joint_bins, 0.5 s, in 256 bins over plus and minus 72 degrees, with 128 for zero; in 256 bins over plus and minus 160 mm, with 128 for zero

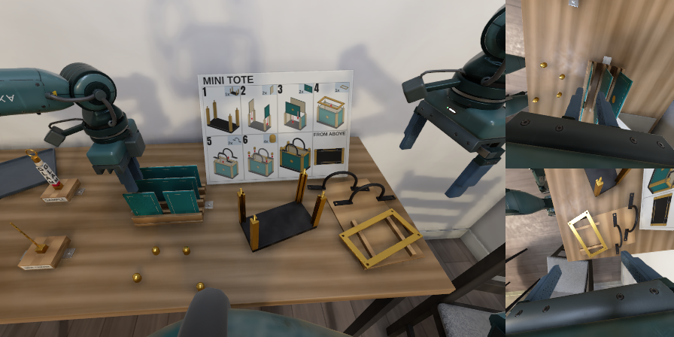R joints 108 78 -93 117 -80 101 -51, 367 -359 243, 0 0 -100, 100 1 0, 110. L joints 106 36 -115 91 -76 75 -46, 503 183 149, -1 0 -100, 99 -11 -1, 26. Torso joints 391. Base. Head -9 43. Camera 111 -13 523, 72 -11 -69, -15 -99 0

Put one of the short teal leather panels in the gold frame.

128 128 128 128 128 128 128 255 127 127 125 128 127 124 128 59 129 128 128 128 128 128
